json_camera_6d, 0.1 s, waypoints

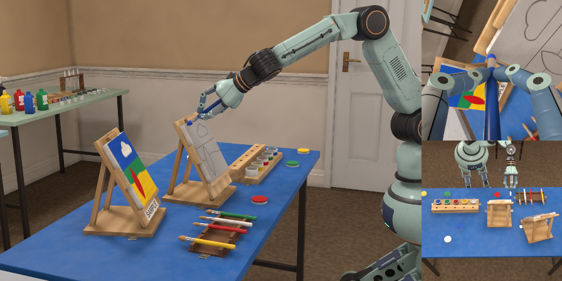R -23 -84 1537, -72 52 45, 58 81 -2, 6, tips 0 -11 145, 10 5 145, -9 5 145. Base. Camera 608, -1 -97 -25
{"arm": {"position": [-0.023, -0.084, 1.537], "rotation": [0.376, -0.251, 0.892, 0.582, 0.813, -0.016], "gripper": 0.006, "thumb": [0.000, -0.011, 0.145], "index": [0.010, 0.005, 0.145], "middle": [-0.009, 0.005, 0.145]}, "base": [0.000, 0.000, 0.000]}

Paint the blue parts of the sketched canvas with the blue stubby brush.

{"arm": {"position": [-0.025, -0.083, 1.539], "rotation": [0.374, -0.243, 0.895, 0.572, 0.820, -0.017], "gripper": 0.011, "thumb": [0.000, 0.008, 0.133], "index": [-0.014, -0.009, 0.126], "middle": [0.014, -0.008, 0.126]}, "base": [0.000, 0.000, 0.000]}
